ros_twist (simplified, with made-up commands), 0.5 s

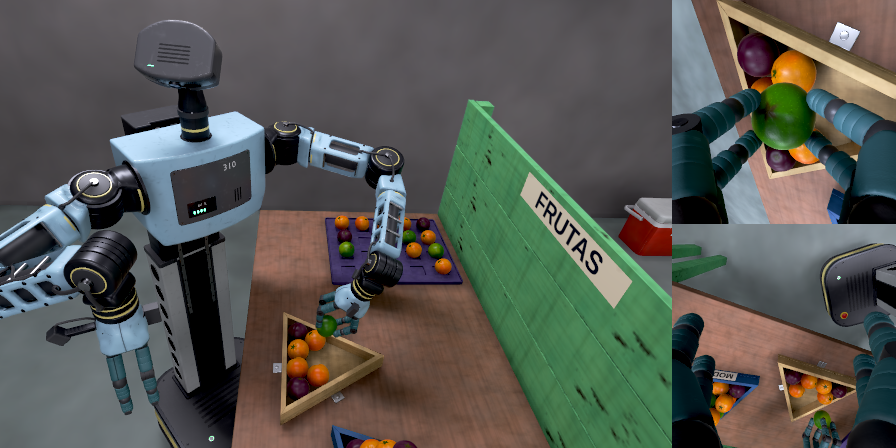R 402 -317 324, 0 0 -100, -96 29 0, 112, tips 19 -66 131, 19 66 131, -19 66 131, -19 -66 131. L 418 115 125, -35 -32 -88, 68 56 -47, 31, tips 19 23 130, 19 -24 130, -19 -25 131, -19 25 130. Base. Camera 891 -398 928, -56 59 -58, 68 73 8

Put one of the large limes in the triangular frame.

right_twist: {linear: {x: 0.000, y: -0.002, z: 0.000}, angular: {x: 0.00, y: 0.00, z: 0.00}}
right_gripper: {position: 0.112}
right_thumb: {thumb_x: 0.000, thumb_y: 0.000, thumb_z: 0.000}
right_index: {index_x: 0.000, index_y: 0.000, index_z: 0.000}
right_middle: {middle_x: 0.000, middle_y: 0.000, middle_z: 0.000}
right_ring: {ring_x: 0.000, ring_y: 0.000, ring_z: 0.000}
left_twist: {linear: {x: 0.020, y: -0.054, z: -0.126}, angular: {x: -0.02, y: 0.02, z: 0.00}}
left_gripper: {position: 0.016}
left_thumb: {thumb_x: 0.000, thumb_y: 0.000, thumb_z: 0.000}
left_index: {index_x: 0.000, index_y: 0.000, index_z: 0.000}
left_middle: {middle_x: 0.000, middle_y: 0.000, middle_z: 0.000}
left_ring: {ring_x: 0.000, ring_y: 0.000, ring_z: 0.000}
cmd_vel: {linear: {x: 0.000, y: 0.000}, angular: {z: 0.000}}
